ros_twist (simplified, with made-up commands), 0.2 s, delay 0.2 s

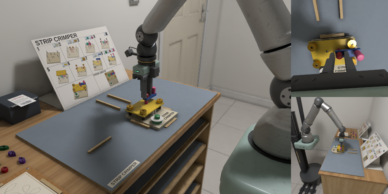R 517 -51 89, 0 -2 -100, 0 -100 2, 24. Base. Camera 23 670 486, 51 -74 -43, -82 -57 1

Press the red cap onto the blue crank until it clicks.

twist: {linear: {x: 0.000, y: 0.000, z: 0.076}, angular: {x: 0.00, y: 0.00, z: 0.00}}
gripper: {position: 0.024}
cmd_vel: {linear: {x: 0.000, y: 0.000}, angular: {z: 0.00}}
